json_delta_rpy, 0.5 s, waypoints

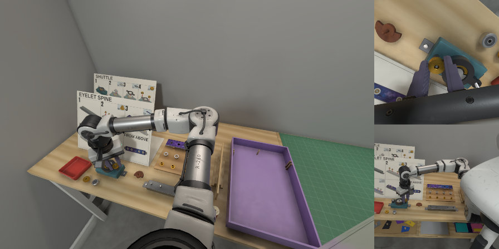R 676 152 60, 1 0 -100, -18 98 0, 24. Base. Camera 250 -28 590, 71 -25 -65, -33 -94 0

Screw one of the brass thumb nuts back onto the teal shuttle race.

{"arm": {"position": {"x": 0.1, "y": 0.1, "z": 0.0}, "rotation": {"roll": 0.0, "pitch": 0.0, "yaw": -44.1}, "grip": 0.00}, "base": {"forward": 0.0, "left": -0.1, "turn_left": 0.0}}
